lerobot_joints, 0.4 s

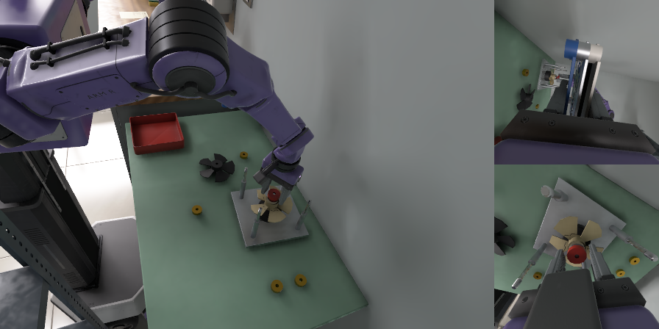R joints 120 18 18 85 -24 -50 -4, 558 -243 107, 0 0 -100, 64 -77 0, 47. L joints 115 47 11 98 -133 78 -93, 529 210 203, 44 -90 -1, 1 -1 100, 36. Torso joints 815. Base. Camera 288 -655 696, 27 64 -71, 96 -27 13
{"right_j1.pos": 120.1, "right_j2.pos": 17.5, "right_j3.pos": 18.0, "right_j4.pos": 85.3, "right_j5.pos": -24.2, "right_j6.pos": -49.5, "right_j7.pos": -3.5, "right_grip.pos": 50, "left_j1.pos": 114.9, "left_j2.pos": 46.5, "left_j3.pos": 11.0, "left_j4.pos": 98.0, "left_j5.pos": -132.8, "left_j6.pos": 77.7, "left_j7.pos": -92.6, "left_grip.pos": 38, "t1.pos": 814.6, "forward.pos": 0.0, "left.pos": 0.0, "turn_left.pos": 0.0}

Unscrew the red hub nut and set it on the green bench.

{"right_j1.pos": 122.6, "right_j2.pos": 6.6, "right_j3.pos": 6.8, "right_j4.pos": 85.4, "right_j5.pos": -3.6, "right_j6.pos": -44.4, "right_j7.pos": 40.7, "right_grip.pos": 50, "left_j1.pos": 114.8, "left_j2.pos": 46.6, "left_j3.pos": 11.1, "left_j4.pos": 98.0, "left_j5.pos": -132.8, "left_j6.pos": 77.9, "left_j7.pos": -92.7, "left_grip.pos": 0, "t1.pos": 814.7, "forward.pos": 0.0, "left.pos": 0.0, "turn_left.pos": 0.0}
